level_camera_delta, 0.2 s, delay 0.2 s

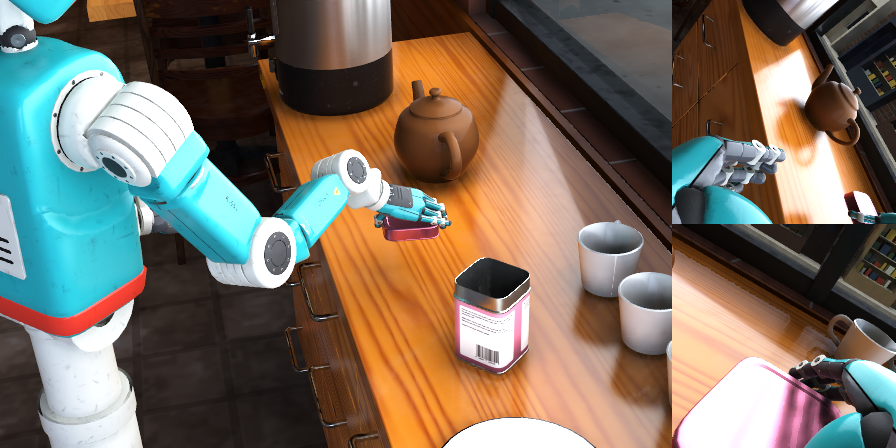R 54 735 1251, 8 90 43, 99 -10 2, 63, tips 12 -12 78, 14 75 79, 2 75 79, -8 75 77, -20 83 54. L -215 669 1222, 100 -8 -2, -5 -43 -90, 63, tips 10 8 81, 14 -69 82, 3 -70 83, -8 -70 80, -19 -69 68. Camera 808, -3 51 86, 100 7 0

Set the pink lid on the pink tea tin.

R522444442503532495499t499511504i499492503m500495502r501495502l500499501 L500500500
